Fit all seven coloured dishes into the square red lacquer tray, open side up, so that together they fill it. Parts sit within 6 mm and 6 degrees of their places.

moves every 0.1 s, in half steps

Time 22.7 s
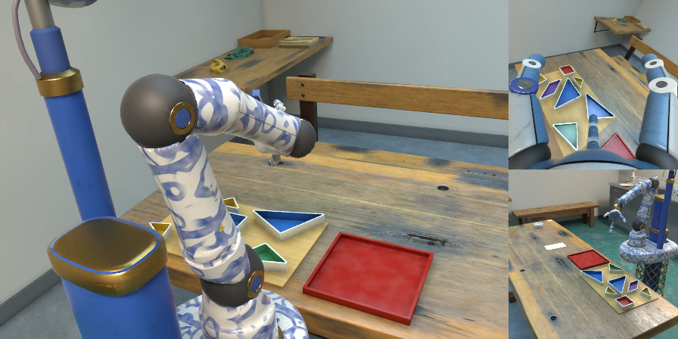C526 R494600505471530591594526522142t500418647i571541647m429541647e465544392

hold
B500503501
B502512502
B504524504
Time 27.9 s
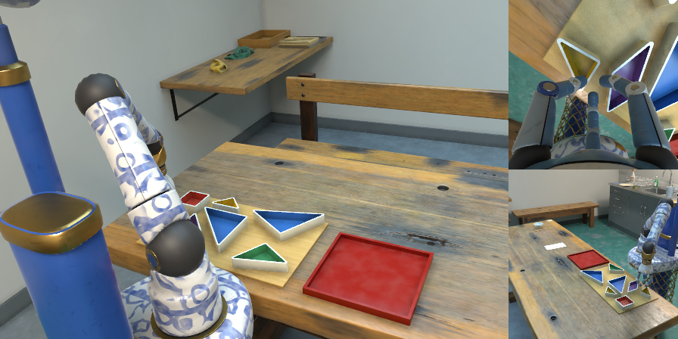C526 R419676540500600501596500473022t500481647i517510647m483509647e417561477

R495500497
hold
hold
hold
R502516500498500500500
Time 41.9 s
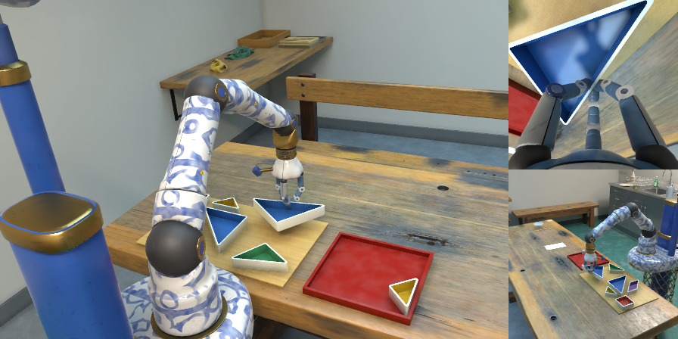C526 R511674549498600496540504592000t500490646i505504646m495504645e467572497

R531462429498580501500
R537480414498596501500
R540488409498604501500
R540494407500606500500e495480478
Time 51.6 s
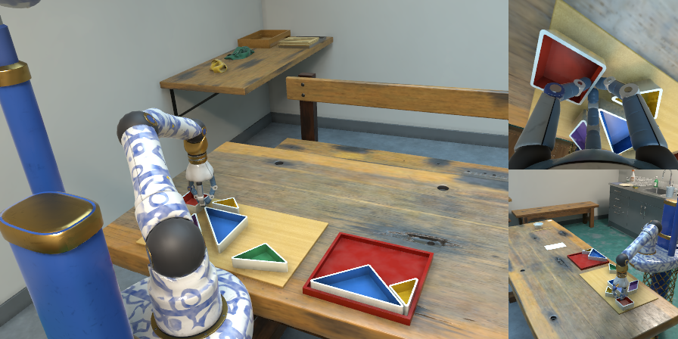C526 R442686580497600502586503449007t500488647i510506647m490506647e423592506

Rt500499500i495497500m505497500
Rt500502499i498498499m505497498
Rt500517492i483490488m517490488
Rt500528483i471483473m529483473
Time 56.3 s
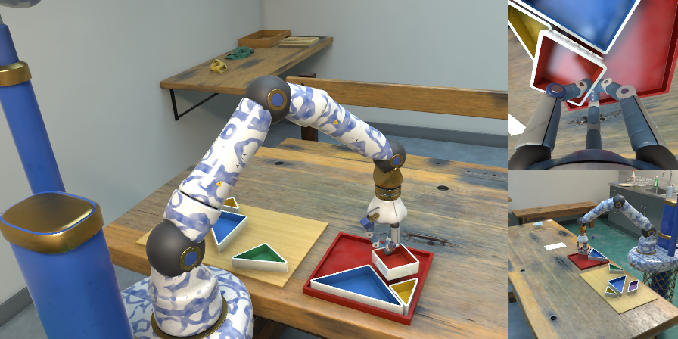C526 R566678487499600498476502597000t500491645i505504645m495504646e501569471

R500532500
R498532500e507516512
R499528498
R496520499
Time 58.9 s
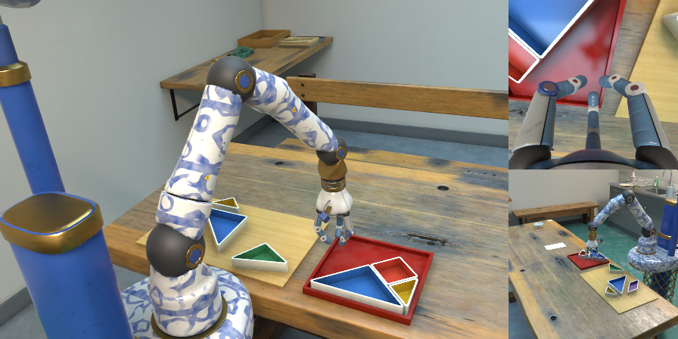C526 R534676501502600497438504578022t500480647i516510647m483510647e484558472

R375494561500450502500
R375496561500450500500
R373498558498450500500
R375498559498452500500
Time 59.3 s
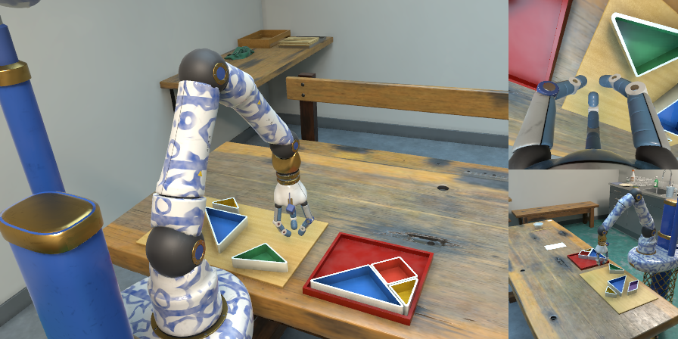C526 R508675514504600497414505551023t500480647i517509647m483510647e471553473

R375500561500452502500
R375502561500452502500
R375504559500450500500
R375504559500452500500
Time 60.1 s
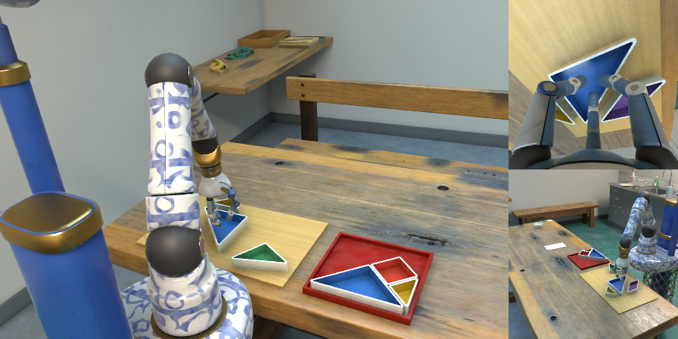C526 R460677537506600500401506489023t500480647i517509647m483510647e453555481

R433504531500474502500
R460502519502484500500
R481502510502492500500
hold
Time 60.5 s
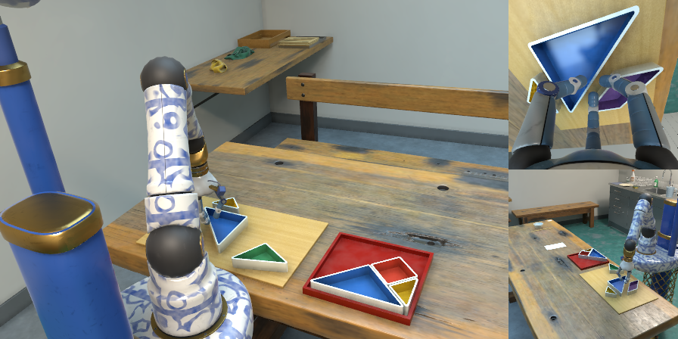C526 R451678542506600501403506475023t500480647i517509647m483510647e449558484

hold
hold
R496510499
R494520499500498502500
R494528499
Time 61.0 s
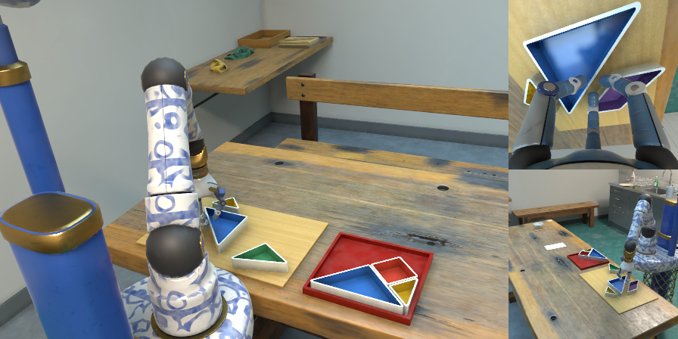C526 R450680542505600501403505475023t500480647i517509647m483510647e449558485

R499528498t500503500i497498500m503498500
R500524500t500505500i495497500m505497500
R502518500t500505500
R502512500t500505500i495497500m505497500
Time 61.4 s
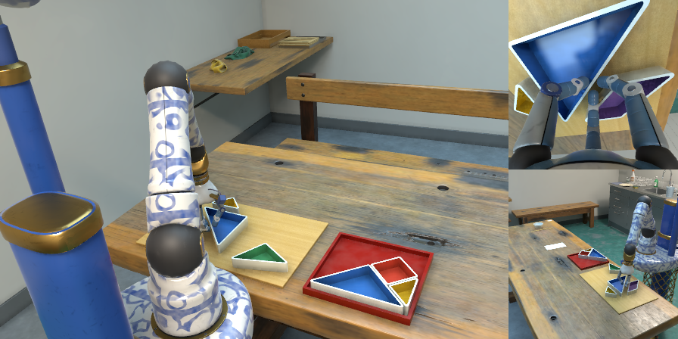C526 R450685542504600501403504474014t500485647i513507647m487508647e449561488

Rt500505500i495497500m505497500
Rt500505500i495497500m505497500
Rt500500499i495497499m505497499
R498500500t500499499i494497499m505497499
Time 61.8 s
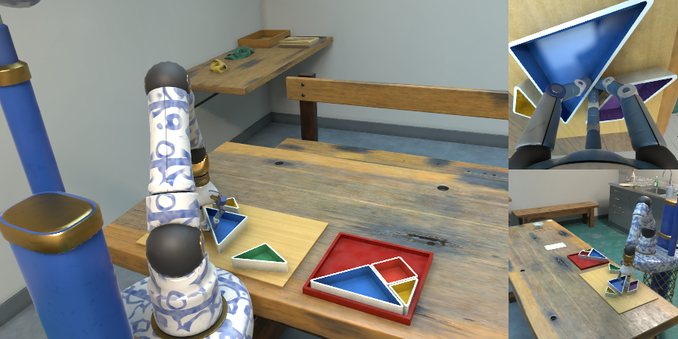C526 R450685542504600501403504474005t500487647i508505647m492505647e449561488

Rt500509496i491494494m509494494
Rt500522489i477487482m522487482
Rt500532479i467481466m533481467
Rt500533476i465480462m535480463
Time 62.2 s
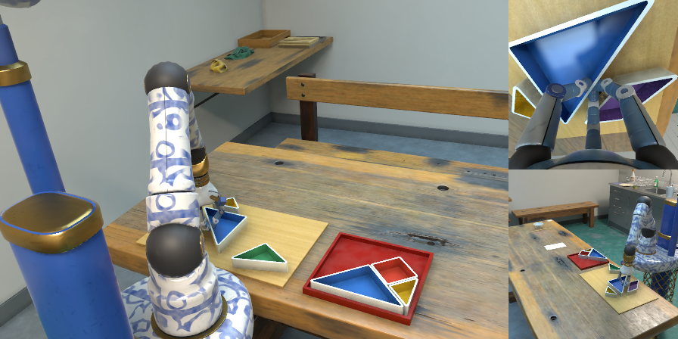C526 R450686542504600501403504474000t500490646i505504646m495504645e449561488

Ri466479463
Rt500531477m534479464
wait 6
R502482499
R502466499
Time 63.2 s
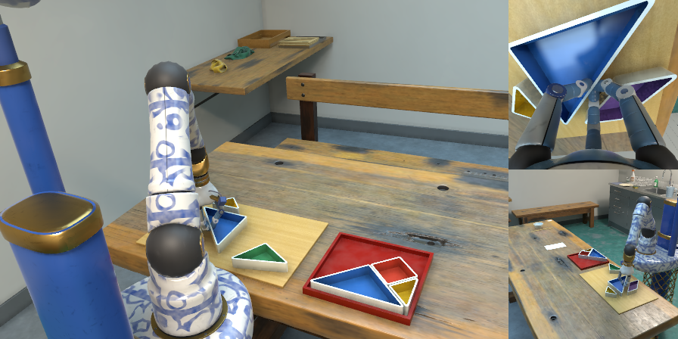C526 R450685542504600501403504474000t500490646i505504646m495504645e450561488

R512446493500504498500
R528436484500508498500
R559442469500514500500
R587460455500522500500
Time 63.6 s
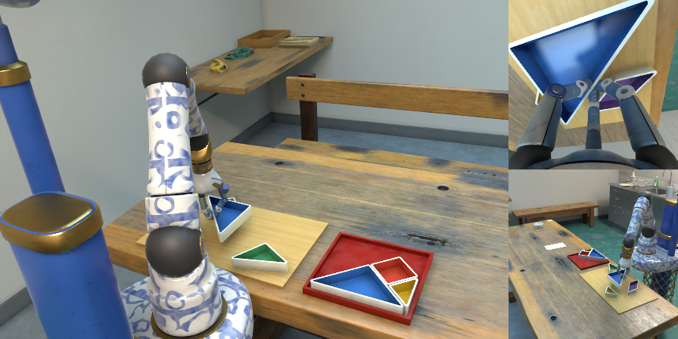C526 R456673539504600501402505480000t500490646i505504646m495504645e452554479

R610476444500528500500
R617486439500532500500
R624492435499534498500
R622496434499532498500
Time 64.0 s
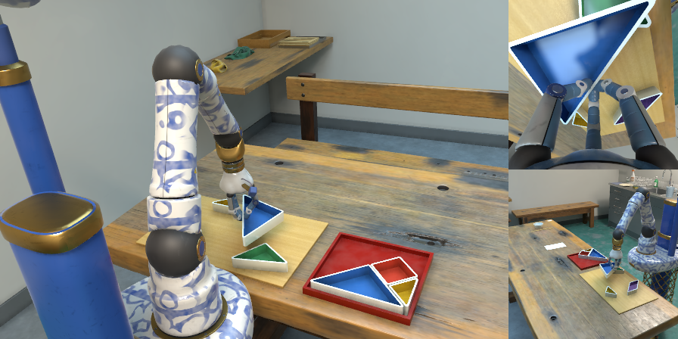C526 R479670526504600501400504502000t500490646i505504646m495504645e460550470

R624500435499532498500
R624502435498532500500e533502489
R624504437499532498500
R622504436499534498500
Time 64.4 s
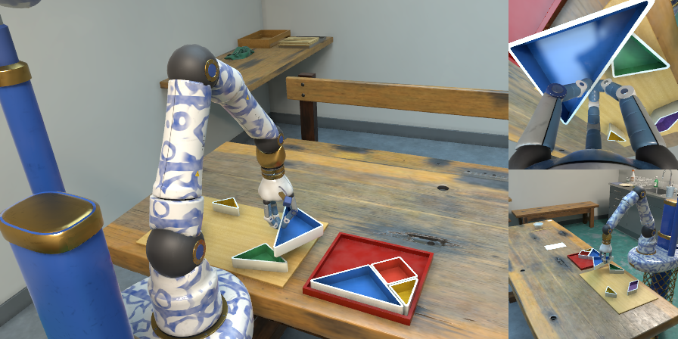C526 R505671512504600499403504525000t500490646i505504646m495504645e468550467

R620508436499532498500
R615510439499530498500
R596510449500526498500
R575506460500520498500
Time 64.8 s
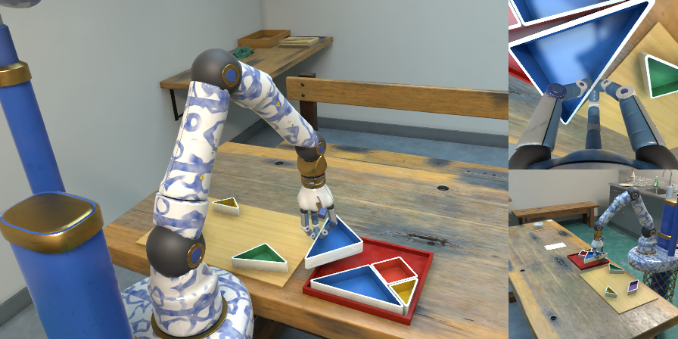C526 R526673501503600498410504543000t500490646i505504646m495504645e479553467

R545504476499512498500
R523502489499506498500
hold
hold
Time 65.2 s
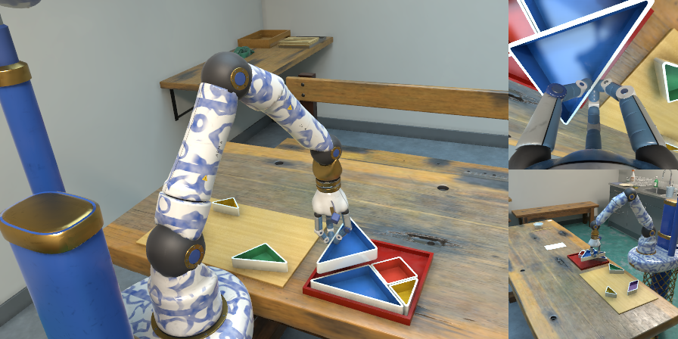C526 R534674496503600498414504550000t500490646i505504646m495504645e482555467

hold
R500498500
hold
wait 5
R492502506
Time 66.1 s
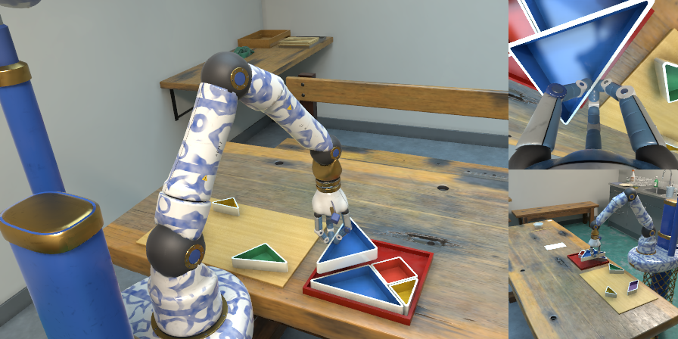C526 R534674496504600498414504550000t500490646i505504646m495504645e482555467

R485506513499500498500
R484510517
R486514517
R491522510
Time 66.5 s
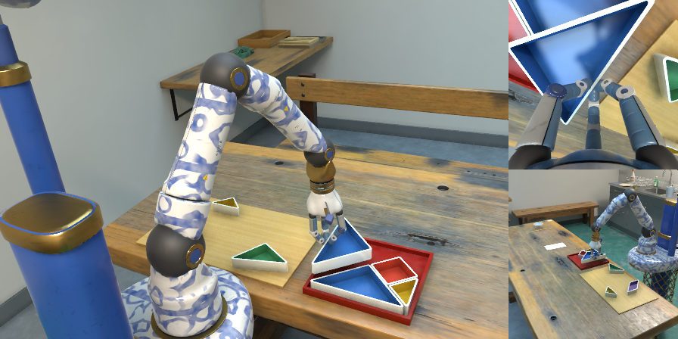C526 R531677500505600497414505550000t500490646i505504646m495504645e481556469

R495530503
R500532500
R500530498
R497526497
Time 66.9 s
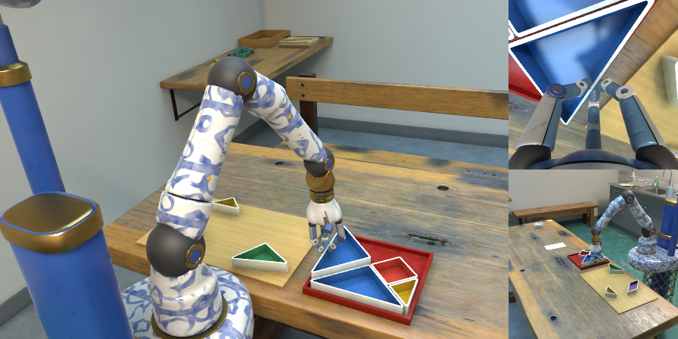C526 R531683500504600497414505550000t500490646i505504646m495504645e484559472

R495520495
R493514494
R495508495
R497504497
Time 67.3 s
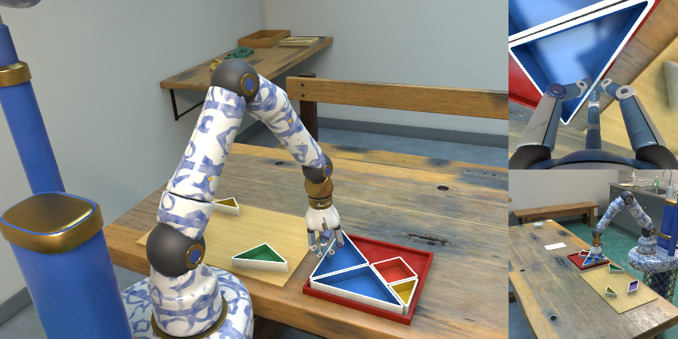C526 R530687499505600497414505550000t500490646i505504646m495504645e485560473

hold
hold
R500502500500502500500t500517490i480488485m520488485
Rt500501500i499500500m501500500
R498502500500500500500t500499500i501500500m499500500
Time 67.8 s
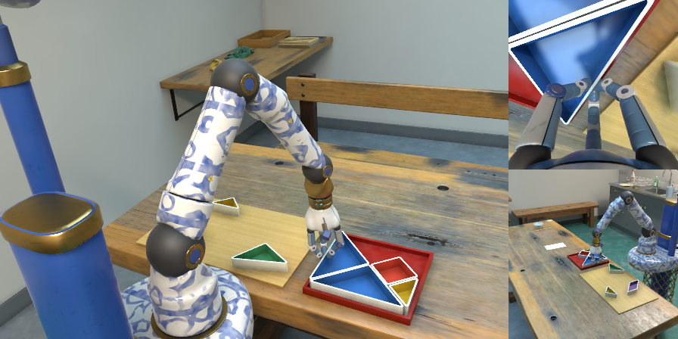C526 R530687499505600497414505551002t500489647i506505646m494505646e485560473

Rt500499500i501501500m499500500
Rt500499499i501500499m499500499
Rt500498499i502501499m498501499
R500502500t500493499i507504500m493504500
R500496500t500492500i508504501m493503501
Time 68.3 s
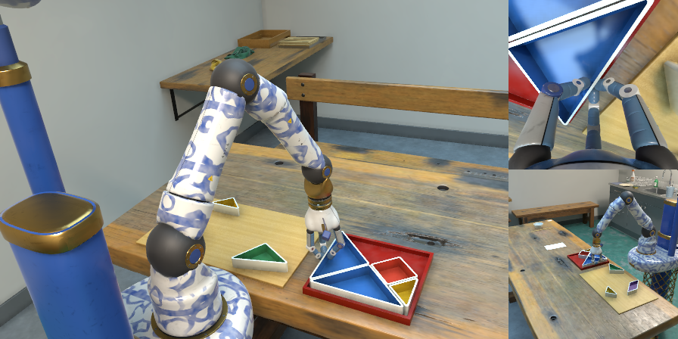C526 R530687499505600497414505551008t500485646i508506645m491506645e485560474

R500480500t500496500i508503501m493503501e486490497
R492464506500496500500t500500501
R479454520500486500500i502500500
R460456538500474500500
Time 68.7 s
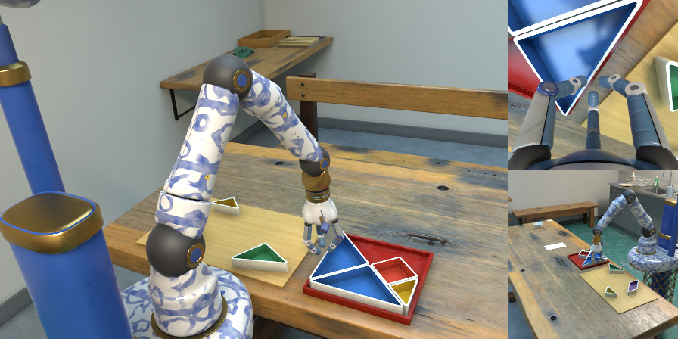C526 R528681501505600498412505547020t500481647i516509646m485509646e481557472

R436468563500458502500t500501500
R415482581500448502500t500499499i501501500m499500500
R406488593501442502500
R404490594501438502500t500499500
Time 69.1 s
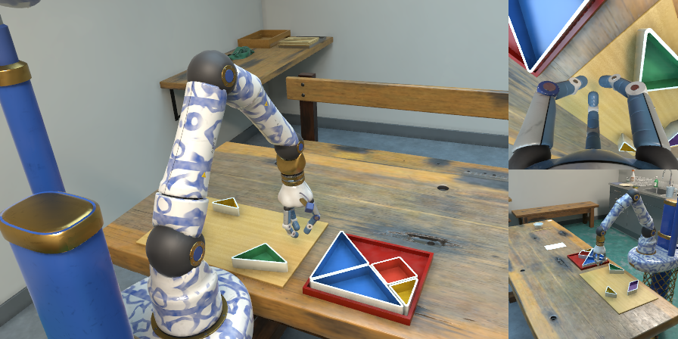C526 R515676514505600499402505520021t500481646i516509646m484509646e474554473

R401492596499436504500
R399496597499436504500e473516537
R401500596501438504500
R399502597501436502500
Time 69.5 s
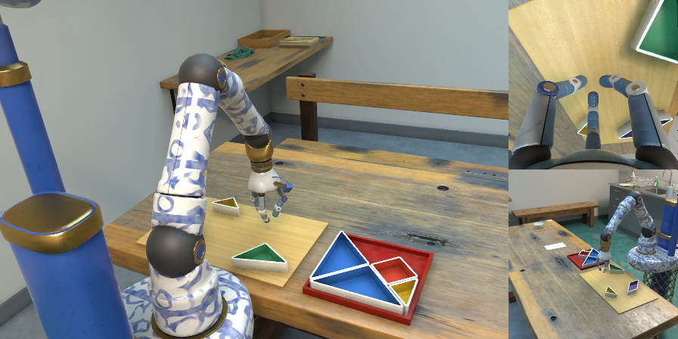C526 R492675536503600500405502469022t500481647i517510646m484509646e469558480

R401502596501436502500
R401504596500438502500
R404508592500440502500
R412510586500444502500
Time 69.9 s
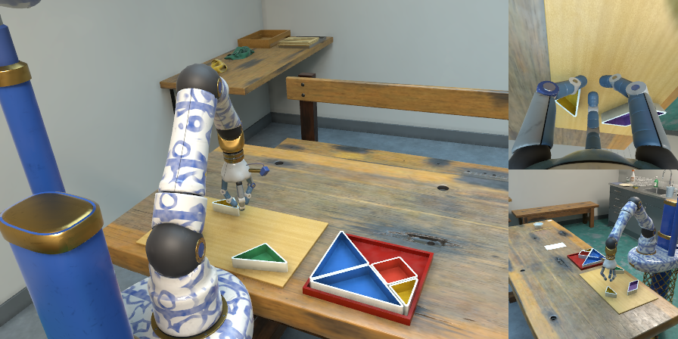C526 R472676556501600500428501430022t500481647i517510646m484509646e465565491

R428508569501454502500
R449506550501466502500e482532533
R473504528501480502500
R487502513
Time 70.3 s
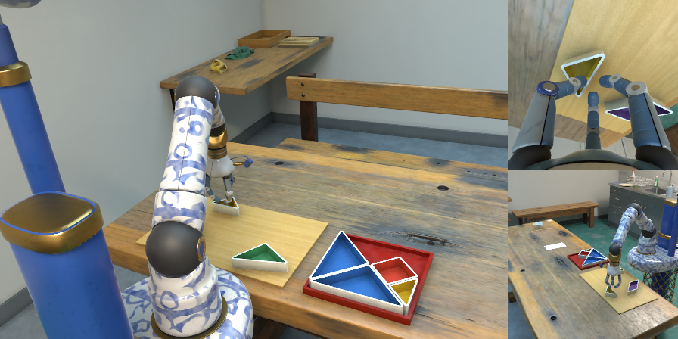C526 R460677568500600499449499414022t500481647i517510646m484509646e462573498

R497500505502498500500
hold
R500500500
hold
R500504498
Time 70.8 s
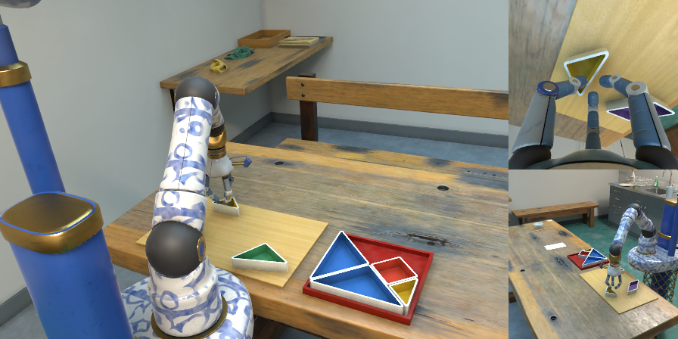C526 R460678568500600500450500414022t500481647i517510646m484509646e462573499

R500514498
R501524496
R500528498
R500528500t500504500i497498500m503498500
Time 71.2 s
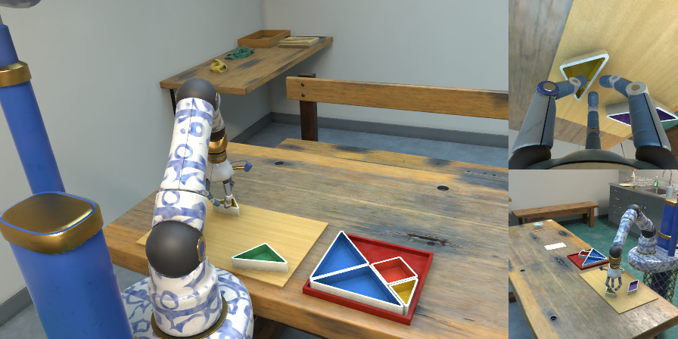C526 R460682568500600500450500414022t500481647i517510646m484509646e462575500

R500522500t500505500i496498500m504498500
R500516498t500505500i496498500
R500508500t500505500i496498500m504498500
R500504500t500505500i496498500m504498500
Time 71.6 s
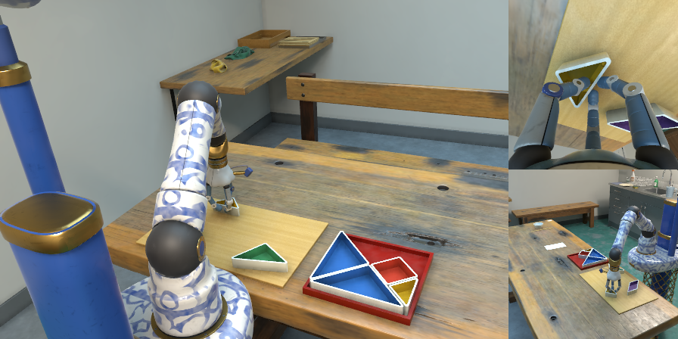C526 R460686568500600500450500414012t500486647i513508646m487507646e462576501

Rt500505500i496497500m504498500
Rt500500499i496497500m504497500
Rt500503498i497498498m504497498
Rt500516491i482489487m518489487
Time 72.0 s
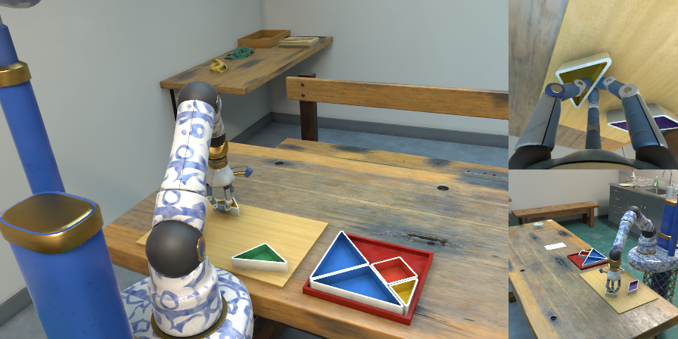C526 R460686568500600500450500414006t500488647i509506647m491506647e462576501

Rt500528482i470482473m530482473
Rt500532477i468480468m532480467
Ri470480469
Rt500529478i469480468m531480467
